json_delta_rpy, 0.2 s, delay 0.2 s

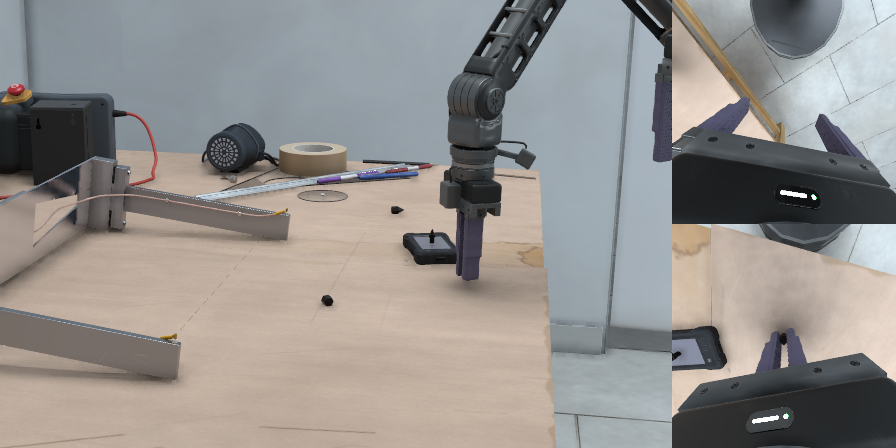R 423 -384 26, 0 -1 -100, 32 95 -1, 12. L 417 11 262, 0 0 -100, 0 100 0, 110. Camera 1532 817 518, -56 -79 -25, -81 58 1

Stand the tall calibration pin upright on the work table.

{"right": {"position": {"x": -0.3, "y": 0.9, "z": -3.1}, "grip": 0.00}}
